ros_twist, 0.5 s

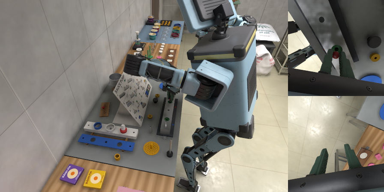R 256 -398 282, 1 -1 -100, 59 81 0, 40. L 276 62 88, 0 -1 -100, 96 -30 0, 17. Base. Camera -112 952 916, 43 -63 -64, -84 -54 -3

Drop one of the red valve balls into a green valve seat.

right_twist: {linear: {x: 0.000, y: 0.000, z: 0.000}, angular: {x: 0.00, y: 0.00, z: 0.00}}
right_gripper: {position: 0.040}
left_twist: {linear: {x: 0.003, y: -0.002, z: -0.041}, angular: {x: 0.00, y: 0.00, z: 0.00}}
left_gripper: {position: 0.014}
cmd_vel: {linear: {x: 0.000, y: 0.000}, angular: {z: 0.000}}
